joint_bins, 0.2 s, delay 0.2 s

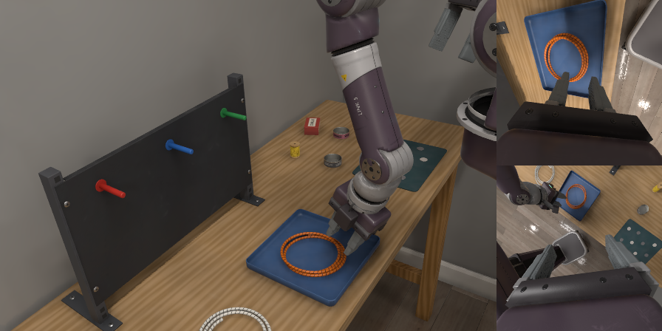R joints -13 2 26 122 53 31 77, 344 -30 408, 6 43 -90, 94 -33 -9, 94. L joints 10 47 62 95 0 -46 91, 316 233 99, 37 6 -93, -91 -17 -37, 39. Torso joints 921. Camera -236 680 691, 78 -37 -51, -47 -88 -8

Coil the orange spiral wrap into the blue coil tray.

128 128 128 128 128 128 128 255 127 121 127 135 130 131 127 105 128
